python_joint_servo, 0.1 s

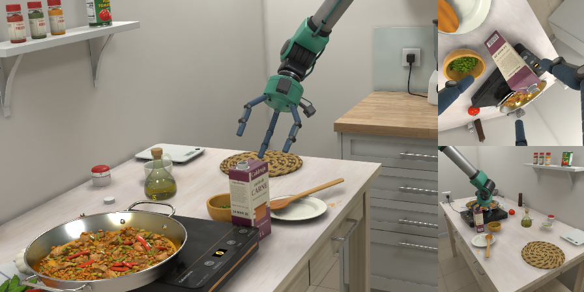R joints -36 0 42 97 56 57 -129, 381 512 214, -41 56 -72, -80 -59 0, 128. Torso joints 183. Camera -1115 1041 700, 92 -26 -28, -29 -96 -7
arm.servo_j([-0.631, -0.005, 0.741, 1.686, 0.971, 1.001, -2.244])
arm.gripper.move(0.128)
torso.move(0.183)

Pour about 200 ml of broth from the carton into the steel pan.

arm.servo_j([-0.642, -0.001, 0.747, 1.685, 0.980, 0.991, -2.248])
